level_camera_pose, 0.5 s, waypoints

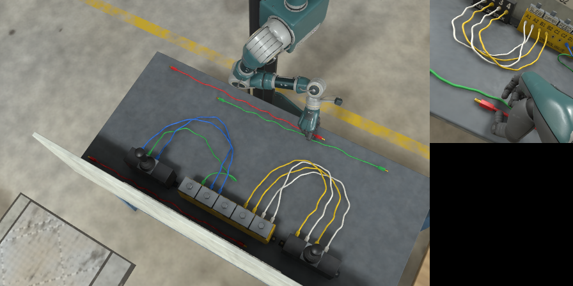R 281 1737 741, 22 97 -14, -50 -1 -87, 13, tips 17 27 107, 17 67 108, 6 43 74, -10 40 66, -21 39 59. Base. Camera 1760, -8 92 38, 100 9 0
R570934435522597486450499413013t500500500i500500500m500500500r500500500l500500500 B500500500

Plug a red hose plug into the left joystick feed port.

R575939433522597486450499413010t500501500i500499499l500500501
